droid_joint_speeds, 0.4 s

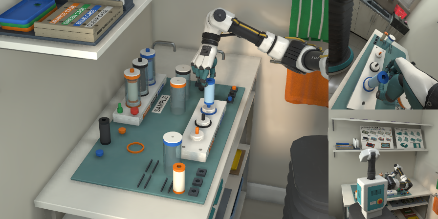R joints 30 63 85 99 -103 -61, 420 -475 973, -5 2 -100, 34 94 0, 19, tips 17 23 107, 17 69 108, 7 45 62, -10 43 56, -22 42 51. Torso joints 320. Base. Camera 373 1238 1889, 10 -85 -51, -99 -11 -1

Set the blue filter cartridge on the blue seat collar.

[-0.05, -0.02, -0.01, -0.03, 0.04, -0.04, 0.96, 0.000, 0.000, 0.000, 0.000, 0.000, 0.000, 0.000, 0.000, 0.000, 0.000, 0.000, 0.000, 0.000, 0.000, 0.000, 0.000, 0.000, 0.000, 0.000]
